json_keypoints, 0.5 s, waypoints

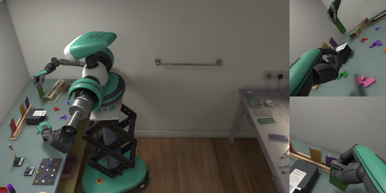R 516 -172 195, 9 49 -87, 99 8 14, 0, tips 16 42 124, 22 55 126, 4 52 125, -12 48 122, -26 51 109. L 369 144 74, 29 -41 -87, -50 71 -50, 0, tips 33 -78 94, 29 -110 121, 5 -40 64, -10 -37 58, -22 -37 54. Base. Camera -348 1343 1322, 4 -79 -61, -100 -5 0
{"right": {"points": [505.3, -231.1, 299.3, 505.9, -172.8, 194.0, 525.7, -171.3, 196.8], "thumb": [15.8, 42.2, 124.2], "index": [21.5, 54.7, 125.5], "middle": [4.3, 51.8, 124.8], "ring": [-12.1, 48.0, 121.7], "little": [-26.3, 50.8, 109.3]}, "left": {"points": [334.4, 193.2, 178.5, 363.7, 151.4, 69.4, 373.7, 137.3, 79.3], "thumb": [32.9, -77.8, 94.4], "index": [29.2, -109.9, 121.2], "middle": [5.2, -40.4, 64.1], "ring": [-9.9, -37.4, 58.5], "little": [-21.6, -37.5, 54.4]}, "base": [0.0, 0.0, 0.000]}

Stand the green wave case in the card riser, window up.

{"right": {"points": [479.2, -320.8, 281.9, 484.6, -263.2, 176.3, 504.4, -262.6, 179.5], "thumb": [16.5, 58.4, 117.9], "index": [20.5, 44.8, 121.6], "middle": [3.8, 48.6, 123.1], "ring": [-11.8, 46.5, 121.0], "little": [-26.2, 50.4, 109.2]}, "left": {"points": [334.4, 193.3, 178.5, 363.8, 151.7, 69.4, 373.8, 137.5, 79.3], "thumb": [32.9, -77.9, 95.0], "index": [28.9, -109.1, 121.5], "middle": [5.2, -39.9, 64.4], "ring": [-9.9, -37.5, 58.2], "little": [-21.6, -36.7, 55.2]}, "base": [0.0, 0.1, 0.000]}
